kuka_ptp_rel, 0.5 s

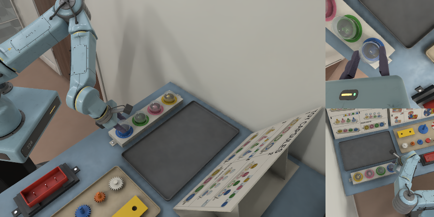R joints -52 67 -73 133 95 80 50, 523 31 64, 50 15 -85, 28 -96 0, 46. Torso joints 513. Base. Camera 755 -503 742, -11 69 -71, 99 15 -1

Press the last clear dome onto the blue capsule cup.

PTP_REL {A1 0.01, A2 0.34, A3 0.34, A4 0.01, A5 0.48, A6 0.05, A7 -0.13}
GRIP(36.2)
